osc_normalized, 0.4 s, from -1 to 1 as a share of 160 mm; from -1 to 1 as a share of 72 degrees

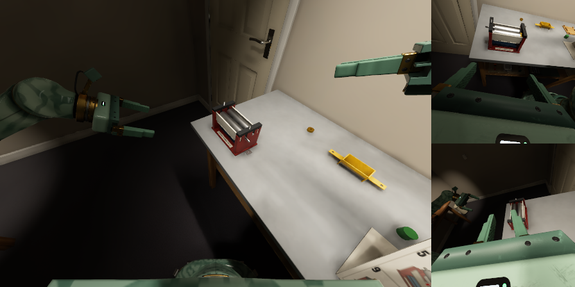R 451 -239 373, 61 69 -39, 69 -70 -17, 34. L 511 209 199, 33 -77 -55, -92 -39 -1, 110. Base. Head 0 50. Camera 177 0 486, 64 0 -77, 0 -100 0

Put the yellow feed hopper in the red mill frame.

[-0.121, -0.101, 0.200, 0.005, -0.154, 0.169, 0.38, 0.000, 0.000, 0.000, 0.000, 0.000, 0.000, -1.00, 0.000, 0.000, 0.000, 0.000, 0.000]
